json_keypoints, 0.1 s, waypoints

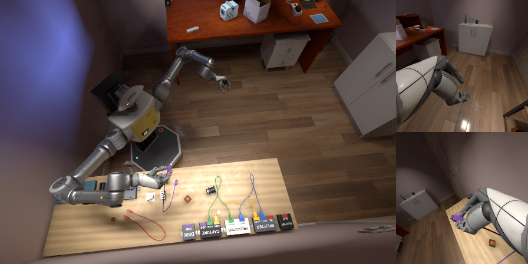R 554 -209 456, 5 83 -55, 100 -7 -1, 3, tips 16 37 134, 17 64 135, 7 49 68, -11 47 60. L 470 541 242, 55 -15 -82, -26 -97 0, 16, tips 15 -28 134, 16 -74 136, 7 -47 80, -11 -43 71. Base. Camera 835 -303 1335, -28 35 -89, 82 57 -3
{"right": {"points": [547.6, -308.9, 522.3, 542.2, -208.2, 456.2, 565.3, -209.7, 456.0], "thumb": [16.4, 37.3, 133.8], "index": [17.2, 64.3, 134.7], "middle": [7.1, 48.9, 67.6], "ring": [-10.7, 46.7, 60.1]}, "left": {"points": [403.2, 559.1, 340.3, 465.1, 523.7, 242.1, 474.3, 558.6, 241.9], "thumb": [14.9, -28.1, 134.0], "index": [16.1, -73.6, 135.7], "middle": [6.9, -47.2, 79.9], "ring": [-10.6, -43.2, 71.1]}, "base": [0.0, 0.0, 0.000]}

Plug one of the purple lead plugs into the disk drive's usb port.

{"right": {"points": [542.9, -306.2, 555.3, 544.0, -203.1, 493.2, 563.9, -205.3, 493.0], "thumb": [18.3, 60.2, 125.4], "index": [20.9, 41.8, 125.2], "middle": [7.0, 48.2, 68.2], "ring": [-10.7, 46.8, 60.1]}, "left": {"points": [403.1, 558.1, 340.3, 465.5, 523.2, 242.2, 474.5, 558.4, 242.1], "thumb": [15.1, -28.0, 134.0], "index": [16.4, -72.4, 135.6], "middle": [6.8, -46.4, 79.2], "ring": [-10.6, -43.6, 70.7]}, "base": [-0.3, -0.3, 0.000]}
